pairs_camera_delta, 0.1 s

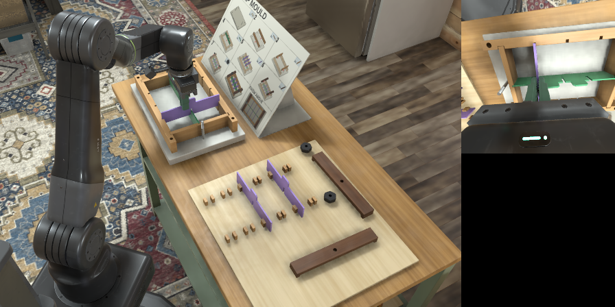R -136 -145 1448, 1 66 75, -43 -67 60, 3. Base. Camera 1084, -1 -67 -75

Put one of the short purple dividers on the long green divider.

position x=+0 y=+4 z=+4 rotation rx=+0.1 ry=+0.1 rz=+0.0 grip=-3 | base forward=+0 left=+0 turn_left=+0.0
